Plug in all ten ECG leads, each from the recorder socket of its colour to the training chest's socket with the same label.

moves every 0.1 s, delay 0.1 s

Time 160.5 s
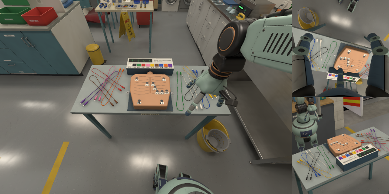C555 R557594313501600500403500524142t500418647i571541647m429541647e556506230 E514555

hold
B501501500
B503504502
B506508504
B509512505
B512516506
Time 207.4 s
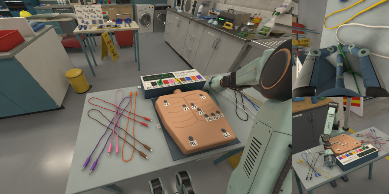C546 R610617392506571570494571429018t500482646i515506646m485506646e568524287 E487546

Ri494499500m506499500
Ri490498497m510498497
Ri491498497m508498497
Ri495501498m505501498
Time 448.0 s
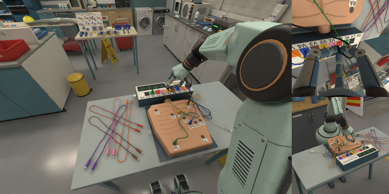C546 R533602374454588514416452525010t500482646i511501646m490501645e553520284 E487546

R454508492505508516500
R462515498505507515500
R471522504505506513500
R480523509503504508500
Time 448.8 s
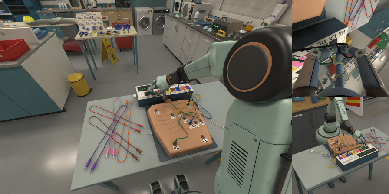C546 R508614377435570529436428529010t500482646i511501646m490501645e550521286 E487546

R498504503
R499502501
hold
hold
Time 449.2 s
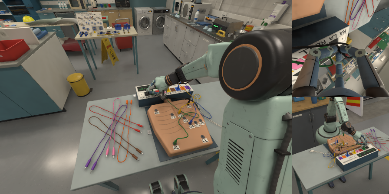C546 R507615378435570529436428529010t500482646i511501646m490501645e549522288 E487546

hold
hold
hold
hold
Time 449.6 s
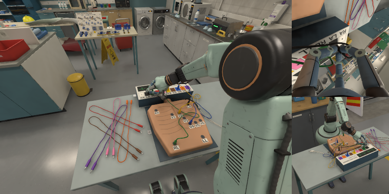C546 R507615378435570529436428529010t500482646i511501646m490501645e549522288 E487546

hold
hold
hold
hold
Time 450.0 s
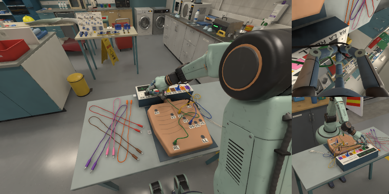C546 R507615378435570529436428529010t500482646i511501646m490501645e549522288 E487546

hold
hold
hold
hold
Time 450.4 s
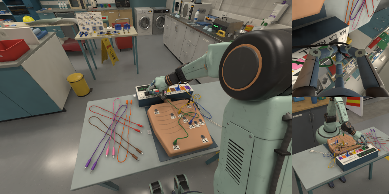C546 R507615378435570529436428529010t500482646i511501646m490501645e549522288 E487546

hold
hold
hold
hold
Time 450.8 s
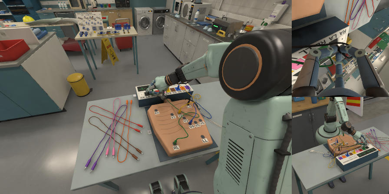C546 R507615378435570529436428529010t500482646i511501646m490501645e549522288 E487546

hold
hold
R499501502500501501500
R499501503
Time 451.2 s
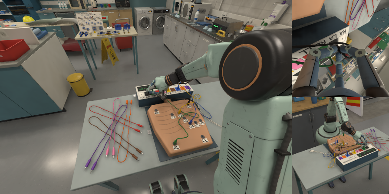C546 R507615378435570530437428529010t500482646i511501646m490501645e549522288 E487546

R499501503
R498501502
R498501502
R498502503
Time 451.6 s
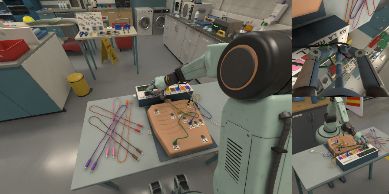C546 R507616379434569530437428529010t500482646i511501646m490501645e549523289 E487546

R499503503
R498503503
R498502503
R499502502
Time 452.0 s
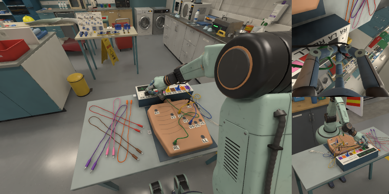C546 R506617381434569530437428529010t500482646i511501646m490501645e549524290 E487546

R500503501
R500503500
R501504499
R501505499
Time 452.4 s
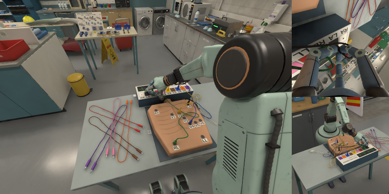C546 R506618381434569530437428529010t500482646i511502646m490501645e549524291 E487546

R501506500
R500507500
hold
hold
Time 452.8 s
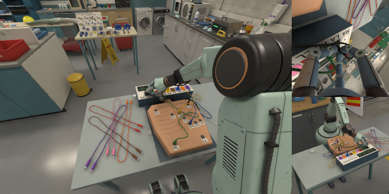C546 R506619381434569530437428529010t500482646i511503646m490502645e549525292 E487546

hold
hold
hold
Rt500498500i502505499m497506500
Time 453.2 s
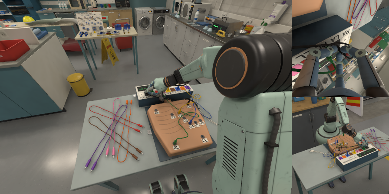C546 R506619381434569530437428529010t500482646i511503646m490502645e549525292 E487546

R499502501499500498500i508509500m491510501
R499501501497500494500i509510500m490510501
R498498501495500490500i508508501
R497496501493500486500i506505501m498501500
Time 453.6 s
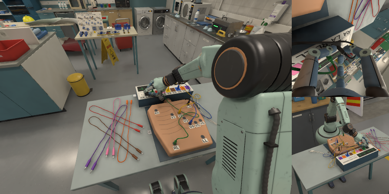C546 R506620381438574528433432531025t500481646i517511646m482511646e548525292 E487546

R497495501493499484500m502498500
R497495501492499483500i502500501
R497495502492500483500i501499501
R497496502492500482500i500498501
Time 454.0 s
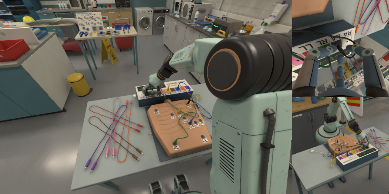C546 R505618381458589518419454537027t500480646i521513646m483511646e545525292 E487546

R497496501493500483500i499498501
R496496502493500483500
R497497502492500483500i498499500
R498497502493500484500
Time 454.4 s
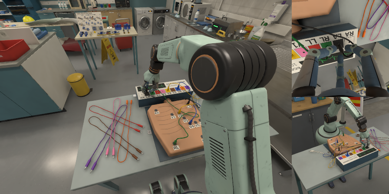C546 R505616382482598508411480541025t500480646i519510647m483510646e539529296 E487546

R498497501495500487500i499500500
R498498501496500491500
R498499500497500495500
hold
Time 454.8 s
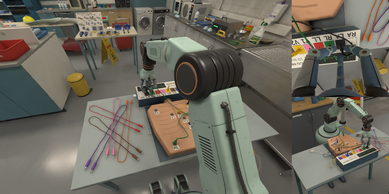C546 R505615382499600501409499542023t500480646i517509647m483510646e534535301 E487546

R500500500500500499500i500501500
hold
hold
hold
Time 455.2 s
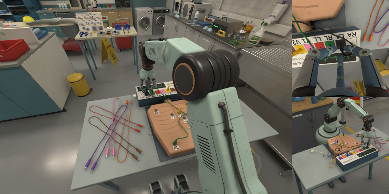C546 R505615382500600500409500542023t500480646i517509647m483510646e533536302 E487546

R498500500t500504500i496498500m504497500
R497500501500499501500
R498501501t500504500i496498500m504497500
Rt500504500i496498500m504498500
Rt500504500i496498500m504498500
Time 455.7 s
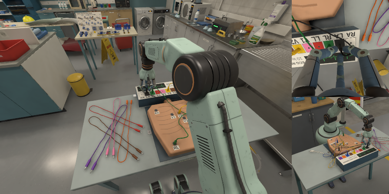C546 R504615382499600500409499541015t500484646i513507647m486508647e533536302 E487546

Rt500504500i495498500m504498500
Rt500504500i495498500m504497500
R501501500t500504500i495497500m504497500
R502504500t500504501i500500499m503499500
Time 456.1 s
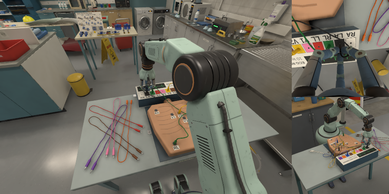C546 R504615382499600500409499541005t500489646i509505647m491505647e533536302 E487546

R501508500t500504498i493496496m507497496
R501512500t500506497i490494495m510495495
R500514500499500499500
R500515500
